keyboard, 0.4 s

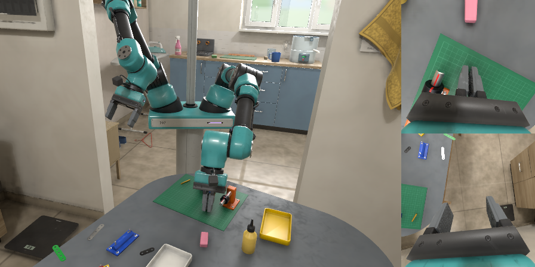R -257 313 847, -32 78 -54, -95 -24 22, 69. L 43 515 663, -9 91 -40, -98 0 21, 5. Camera 536, 2 39 92, 100 -4 0

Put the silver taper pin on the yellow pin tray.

L> d2 r48 s1 k1 q1
